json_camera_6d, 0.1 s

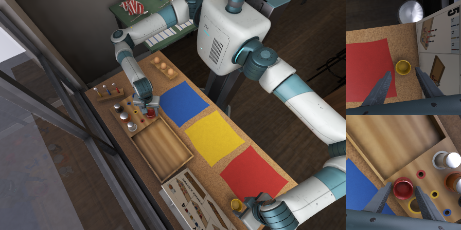R -132 -11 932, 0 43 90, -100 -9 4, 66. L 296 394 680, 0 42 91, -77 58 -27, 66. Base. Camera 892, -1 -42 -91
{"right": {"position": [-0.132, -0.011, 0.932], "rotation": [-0.096, 0.900, -0.425, -0.995, -0.088, 0.039], "gripper": 0.066}, "left": {"position": [0.296, 0.394, 0.680], "rotation": [0.635, 0.700, -0.327, -0.773, 0.576, -0.267], "gripper": 0.066}, "base": [0.000, 0.000, 0.000]}

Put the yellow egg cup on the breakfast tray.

{"right": {"position": [-0.133, -0.025, 0.906], "rotation": [-0.096, 0.900, -0.426, -0.995, -0.088, 0.039], "gripper": 0.066}, "left": {"position": [0.296, 0.394, 0.680], "rotation": [0.635, 0.700, -0.328, -0.772, 0.576, -0.268], "gripper": 0.066}, "base": [0.000, 0.000, 0.000]}
